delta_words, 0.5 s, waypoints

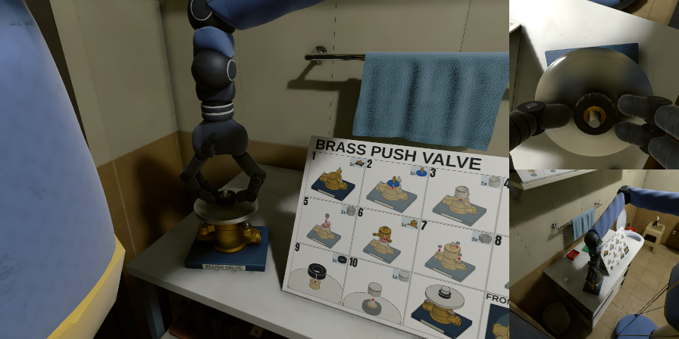R -75 344 607, 0 100 1, -97 0 26, 45, tips 0 -35 158, 15 33 160, -15 33 160. Camera 1276, -2 42 91, 100 4 0

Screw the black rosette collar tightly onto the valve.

R away 1 ccw 55 open 1t500499500i500500500m500500500
